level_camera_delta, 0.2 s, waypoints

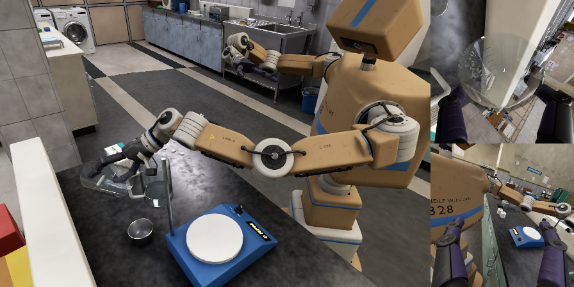R 160 321 933, 36 7 -93, -90 -23 -37, 126, tips 0 -74 146, 0 74 147. L -289 469 544, -79 57 -23, -36 -73 -58, 74, tips 0 46 145, 0 -45 146. Camera 659, 1 55 84, 100 -1 0

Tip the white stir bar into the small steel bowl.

R500500500 L506537482511489497486t500469494i500543489
